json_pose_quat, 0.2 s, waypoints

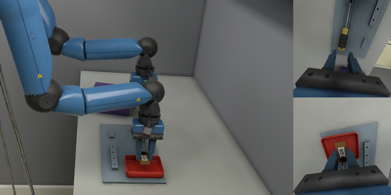R 476 -199 62, 0 -1 -100, -97 22 0, 29. L 547 42 125, 1 0 -100, -97 23 0, 37. Base. Camera 28 -1185 735, 37 84 -40, 93 -36 11
{"right": {"position": [0.476, -0.199, 0.062], "rotation": [0.005, 0.623, -0.782, 0.003], "gripper": 0.029}, "left": {"position": [0.547, 0.042, 0.125], "rotation": [0.002, -0.621, 0.784, -0.002], "gripper": 0.037}, "base": [0.000, 0.000, 0.000]}

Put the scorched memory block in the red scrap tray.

{"right": {"position": [0.476, -0.199, 0.061], "rotation": [0.003, 0.622, -0.783, 0.001], "gripper": 0.000}, "left": {"position": [0.546, 0.042, 0.126], "rotation": [0.003, -0.621, 0.784, 0.001]}}
